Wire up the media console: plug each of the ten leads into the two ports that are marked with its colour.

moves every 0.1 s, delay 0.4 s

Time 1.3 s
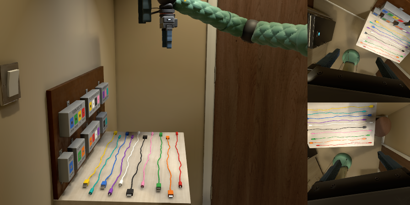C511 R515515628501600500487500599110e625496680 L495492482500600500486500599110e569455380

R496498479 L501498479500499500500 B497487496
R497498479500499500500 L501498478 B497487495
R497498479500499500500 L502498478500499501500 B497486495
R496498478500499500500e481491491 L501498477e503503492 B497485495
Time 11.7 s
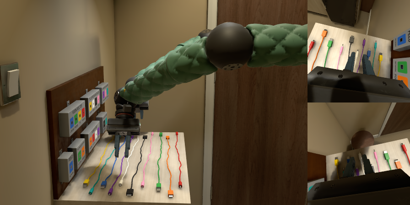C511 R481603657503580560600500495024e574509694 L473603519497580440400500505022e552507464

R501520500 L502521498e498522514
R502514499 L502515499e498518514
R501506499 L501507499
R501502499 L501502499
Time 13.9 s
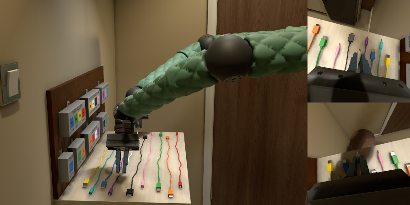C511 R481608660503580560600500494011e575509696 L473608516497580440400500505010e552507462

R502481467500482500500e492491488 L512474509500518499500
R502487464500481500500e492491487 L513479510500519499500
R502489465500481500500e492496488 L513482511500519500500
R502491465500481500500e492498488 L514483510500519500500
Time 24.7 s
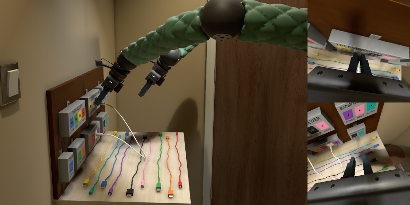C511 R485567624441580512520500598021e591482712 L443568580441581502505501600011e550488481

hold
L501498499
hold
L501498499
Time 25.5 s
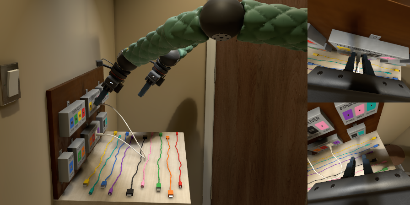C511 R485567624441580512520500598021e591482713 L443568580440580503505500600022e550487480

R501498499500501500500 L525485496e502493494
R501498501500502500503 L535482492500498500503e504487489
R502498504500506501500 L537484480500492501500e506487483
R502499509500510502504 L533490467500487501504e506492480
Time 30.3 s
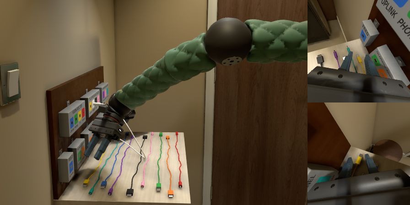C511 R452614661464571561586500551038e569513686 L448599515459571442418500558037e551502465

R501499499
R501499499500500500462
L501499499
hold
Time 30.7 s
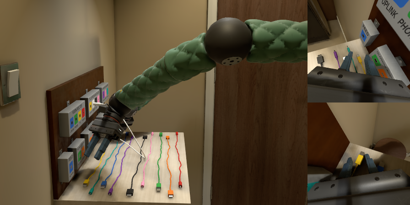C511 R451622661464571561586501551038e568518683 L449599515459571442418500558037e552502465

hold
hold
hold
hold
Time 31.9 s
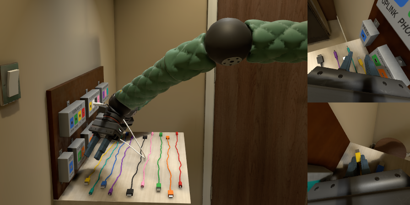C511 R451621661464571560586501551014e568518683 L449600515459571442418500558037e551502465

hold
hold
hold
L500503500e497511513
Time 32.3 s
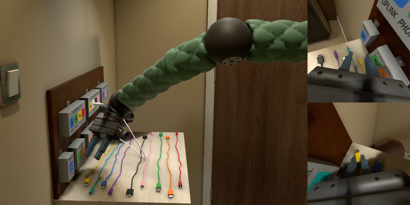C511 R451616658464571560586501551014e568515683 L449599515459571442418500558037e552502465

L498509501500501500504e496513517
L496518502
L493526503500502501500
L492530503
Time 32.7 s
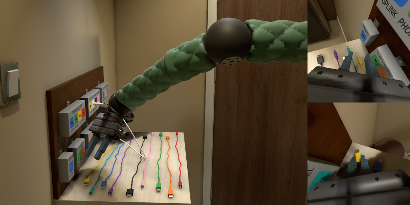C511 R452616658464571560586501551014e568515684 L449600515459571442418500558037e551502465

L493529502500501500500
L495526501e498529523
L497520500e498524522
L499512500
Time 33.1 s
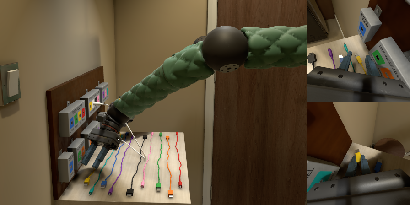C511 R452616658464571560586501551014e568515684 L445611517458570443420500560041e550510471

L500509499
hold
L501500499
L501499499500500500460
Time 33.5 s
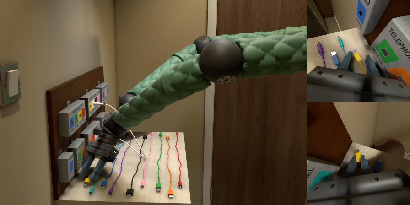C511 R451616658464571560586501551014e568514684 L443620518458571443420500560041e550515475

hold
hold
hold
hold
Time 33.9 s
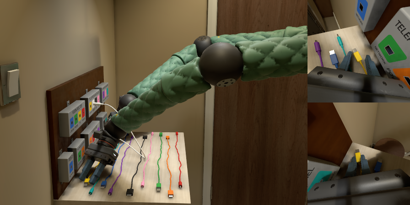C511 R452616658464571561586501551014e568514684 L443622517458570443420500560041e550517476

hold
hold
hold
hold
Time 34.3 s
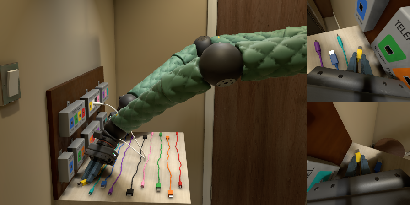C511 R452616658464571560586501551014e568514683 L443622518458570443420500560014e550517476

hold
R502492499 L504492499
R504485498 L506483499
R507475497 L509469500
R509467497 L512460500e501482494
R511462496e500485500 L514454501e500477494
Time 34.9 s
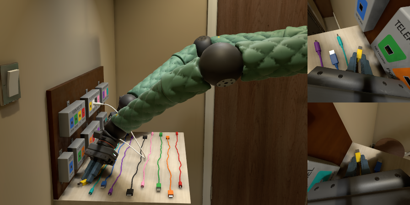C511 R452616658464571560586501551014e568514684 L443622518458570443420500560014e550517475

R513462496 L517454501e502479493
R521464496501503499500 L525456500500497500500e503478491
R532472495500505499500 L534466498500495500500e504483489
R543478495500508500500 L544475498500492500500e504488489
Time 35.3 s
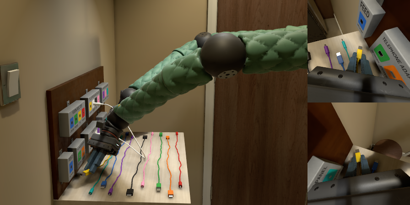C511 R454605657464571560586501551014e570506688 L447608518457570443420500560014e551506469

R553487495500510500500 L553486497500490499500e503494491
R558492495501511500500 L557492497500489499500e503500490
R559495495501511499500 L556494497500488500500e503502490
R558496494500511499500 L557497496500488500500e502504492
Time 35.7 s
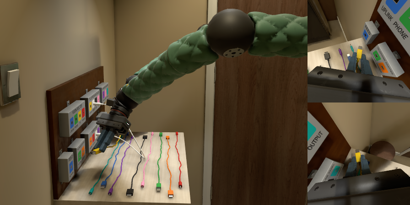C511 R465591655467571562588501547014e575498695 L459591518460570442417499556014e553494460

R558494492500511499500 L557496496500489499500e502503493
R553492483 L553494497e503500492
R542489472500501500500 L543490499500499500500
R522487460500493500500 L523487499500507500500
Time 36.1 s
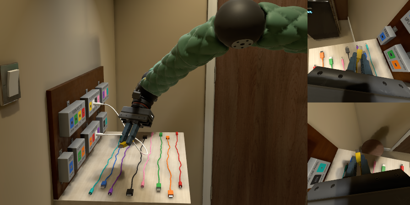C511 R489588653476571567594500533014e581495703 L483588518469571436410499543014e556491453

R502485452501485499500 L504486501500515500500
R489484449501482500500 L492485502500518500500
R483484449500481500500 L486485502500519500500e504488496
R481485451499480500500 L485485503500520500500
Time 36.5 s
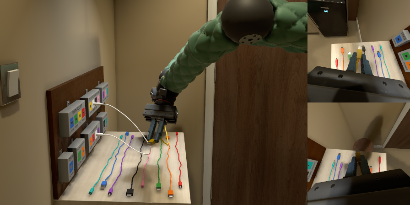C511 R509585645480571567596501528014e582493704 L503585517473571435408499538014e559487447

R482485453499480500500 L486484504500520500500
R483484453500480500500 L487484504500520500500
R483484453500480500500 L486484503500519500500e507492489
R482484452500480501500 L485484503500520500500e507493490
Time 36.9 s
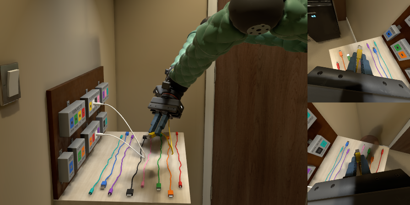C511 R504578623463571560585500552014e575489694 L498579518456571444421500561014e562481443

R482484453500481501500 L486485503500520500500e508495488
R482485453500481500500 L485485504501519500500e508497487
R481486454499480500500 L483486505501519500500e507498488
R478488457499480500500 L480487506500520501500e505500491
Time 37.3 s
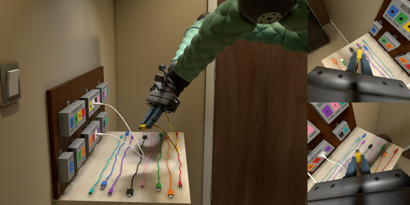C511 R497573605449571549568499573014e571486687 L493573520444571457440500580014e565477438

R473490461499480500500 L476489509500520501500e502503495
R464495468500480501500 L468495512500519500500e497507502
R458500476500481501500 L461500514500518500500e491510510
R454503486499484500500 L457503514500516500500e487512516
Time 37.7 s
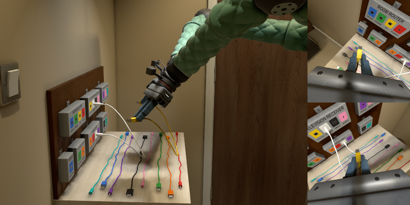C511 R488567582436571529541500591014e566482675 L484567522433571478469500595014e571473430

R456503494499488500500 L458503513500512500500e485512520
R463503499 L464502509500507501500e485513521
R471500502499498501500 L471499506e486510521
R480498503500499501500 L481498502
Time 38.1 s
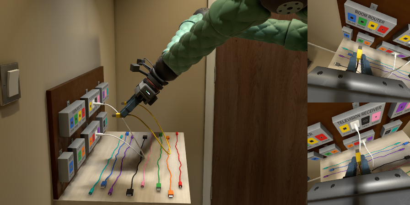C511 R474566570430571513517499599014e564483670 L472566525430571495493500600014e571473430

R487498503 L488497502500500500500
R494499502 L494498502
hold
hold
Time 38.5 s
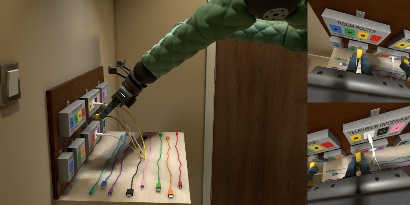C511 R455567567429571504506500600014e561486666 L454567529429570504505500600014e566476437

hold
hold
hold
R501498503 L501498502
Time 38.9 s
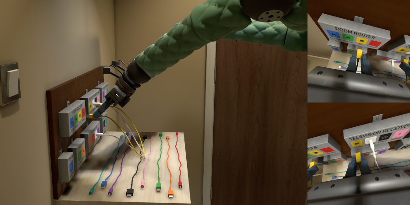C511 R453567567429571504505500600014e561486665 L451567529429571504506500600014e566476438

hold
hold
R502499501
hold
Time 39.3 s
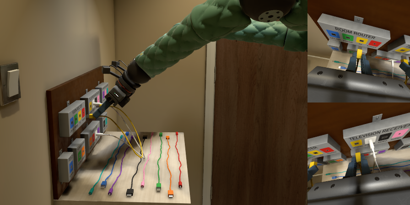C511 R453567568429571504505500600014e561486665 L451567529429571504505500600014e565477438

hold
R497498501 L497498501
R492499501 L492498501
R489499501 L490498502
R489499502 L490499502e491507516
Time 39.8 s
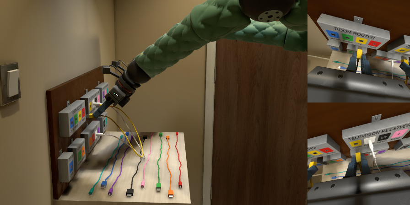C511 R453567568429571504505500600014e561486665 L451567530429571504505500600014e565477438

R491498502 L492499502
R493497501 L493498502
R493497501 L493497501
R491497502 L492497501
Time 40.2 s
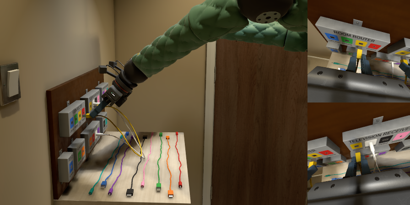C511 R449568568429571504505500600014e560487664 L448567530429571504505500600014e564477440

R492498502 L492497501
R492498502 L491498501
R492498502 L491498501
R494498502 L492498501
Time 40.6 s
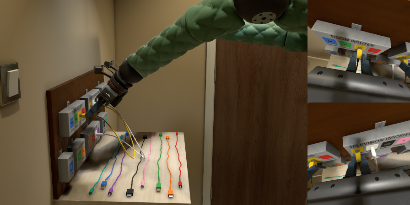C511 R446568568430571504505500600014e560488662 L444567530430571504505500600014e563477442

R494498502
hold
hold
hold
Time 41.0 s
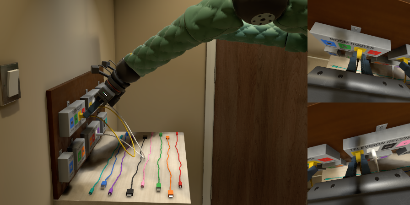C511 R444567568431572504505500600014e559489660 L442567530431572504506500600014e562478444

hold
hold
hold
R498498502 L497498501
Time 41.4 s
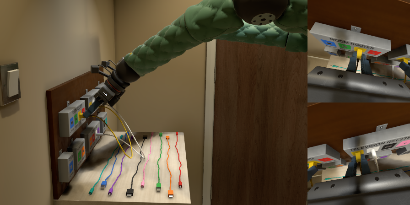C511 R444567568431572504505499600014e559489660 L442567530431572504505500600014e562479444

R501498501499500502511 L501498501500500503511e497503505
R502498501
R502498502500500502500 L501498501
hold
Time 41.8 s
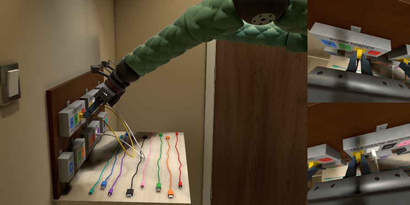C511 R444567568431572504505499600014e559489660 L442567530431572504505500600014e562479444

R505495500 L505495500
R509492500 L510492500500500500500
R515490500e499498497 L516490499
R527486500500501500500 L526486499500499500500
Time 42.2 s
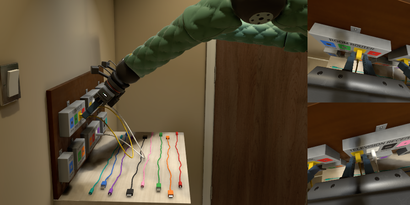C511 R443568569430571504505500600025e559489661 L442568530430571504506500600025e562478444

R537482502500503500500 L536482498500497500500e507493490
R541485510500508499500 L541484496500492499500e505492494
R541489518500513498500 L541489494500486499500e502493500
R534496523499517498500 L534496495500482498500
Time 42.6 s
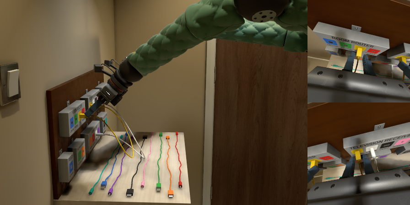C511 R447566568429571504505500600025e560486663 L445566530429571504505500600025e564476441

R527501525499518498500 L527502494500481498500
R524504526500519498500 L523503494500481498500
R523504525500519498500 L522503494500481498500e491502516
R524503524499518498500 L523502494500481498500e491501517
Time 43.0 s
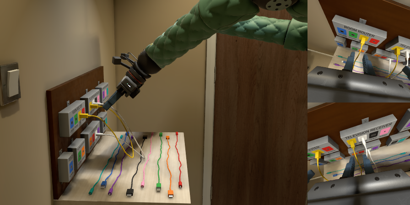C511 R465559573431571513519500598025e564479671 L464559528430571494491500600025e569470435

R525502525499518498500 L524502494501481498500e491504515
R525503525500518498500 L524502494501481499500e491506514
R524503524499518498500 L523502494500481499500
R523504524499518499500 L523503494500481498500
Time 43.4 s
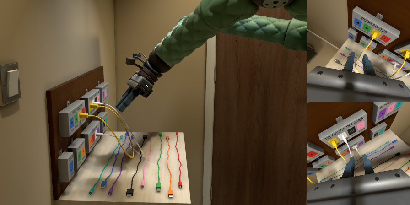C511 R475561584439573531545500589025e566479674 L473561525437573475463500593025e567469439

R524503525499519499503 L523504494501481498503
R524503524499519499500 L524504493501481499500e493508510
R524502523499518499500 L524503493501481499500e494507509
R524502523499518499500 L524501494501481499500e494509508
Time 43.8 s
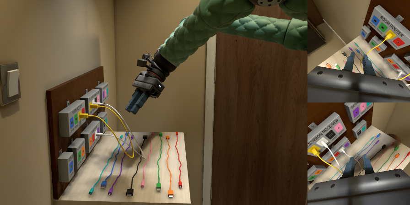C511 R485563594451575544567501574025e567480678 L483563522448575459438500579025e566469442

R524502523499518499500 L524502494501482499500e494511506
R525503524499518499500 L524503493502481499500e494511506
R524504524498518499500 L523504493502481499500
R524506523498518499500e504504508 L524506493501481499500
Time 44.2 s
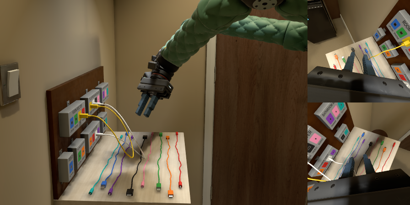C511 R494565604464576554583501555028e569482681 L492565519460576449420499561025e565470443

R524509523499518499500e504495505 L524509493501481499500
R524513523499518499500e504501507 L524515492502481499500
R523521523498517500500e504513510 L522522492502483500500
R518534520499513500500e501523508 L517534492501487500500
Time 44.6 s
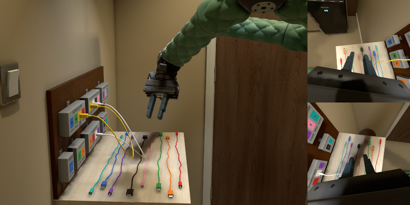C511 R505567615482578559596501528028e573484689 L503567516479578441405499533028e564473443

R511543514500507500500 L510544493501492500500
R505544512500503500500 L504544491
R502540512 L502539487e495525502
R501528514 L501528484500500500500e497517501
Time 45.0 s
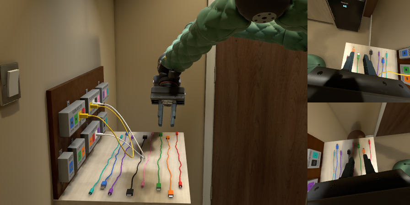C511 R514573624497580560600500505028e576484694 L512573513494580440400499509028e564478441

R502520516 L501520483
R502512514 L501513486
R502508509 L501508489
R501504504 L500504494
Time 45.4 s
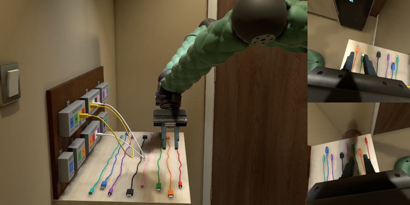C511 R516592631501580560600500498028e576494696 L514592510499580440400500502028e562489440

L500501498
hold
R501498500
hold
